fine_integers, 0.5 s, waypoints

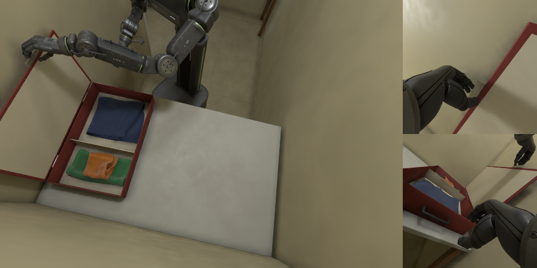R 392 -102 152, 40 7 -91, 90 17 41, 44, tips 12 11 105, 17 67 106, 3 68 105, -11 68 102, -23 69 92. L 691 -104 457, 68 -37 -63, -32 63 -71, 19, tips 13 -24 104, 18 -56 106, 4 -55 105, -10 -56 102, -24 -57 92. Base. Camera 766 642 1097, -33 -14 -93, -62 78 10
39212,-10178,15198,18112,21754,4592,4375,1234,1116,10477,1738,6734,10571,327,6769,10532,-1051,6767,10206,-2283,6942,9163,69097,-10395,45690,-7892,22761,-8423,1900,1271,-2393,10427,1764,-5599,10563,360,-5508,10536,-1028,-5575,10175,-2353,-5674,9208,0,0,0

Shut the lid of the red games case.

39255,-10175,15183,18115,21755,4587,4355,1243,1094,10476,1734,6752,10572,330,6775,10528,-1047,6705,10205,-2278,6960,9160,68882,-9815,45520,-7883,22825,-8316,1545,1271,-2355,10400,1765,-4912,10463,362,-5450,10479,-1030,-5570,10177,-2350,-5659,9206,2,-5,-4
